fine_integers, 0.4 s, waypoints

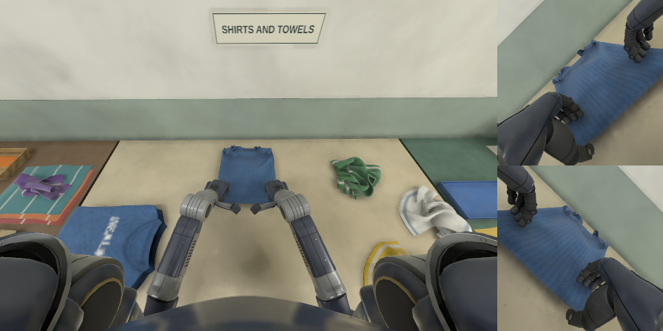R 397 -89 842, 7 1 -100, 98 18 7, 49, tips 15 15 124, 21 79 126, 4 79 125, -13 80 121, -28 82 109. L 397 104 843, 7 -2 -100, -98 18 -7, 50, tips 15 -14 124, 21 -79 125, 4 -79 125, -13 -80 122, -27 -82 109. Base. Head 0 54. Camera 104 0 1482, 58 0 -81, 0 -100 0
39665,-8878,84242,19877,23733,766,4927,1520,1484,12439,2113,7917,12559,366,7905,12535,-1275,7977,12148,-2758,8204,10947,39734,10361,84297,-19846,23870,-907,4958,1505,-1439,12435,2066,-7878,12546,423,-7917,12505,-1269,-7968,12157,-2742,-8170,10940,0,0,0,-2,9501

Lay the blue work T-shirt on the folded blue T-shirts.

39663,-8860,82381,19890,23715,792,4958,1534,1443,12442,2114,7853,12511,363,7903,12487,-1278,8009,12146,-2758,8259,10945,39653,10353,82417,-19849,23849,-911,5005,1518,-1399,12438,2066,-7818,12545,419,-7959,12502,-1272,-8001,12155,-2747,-8238,10936,-19,-1,0,17,9501
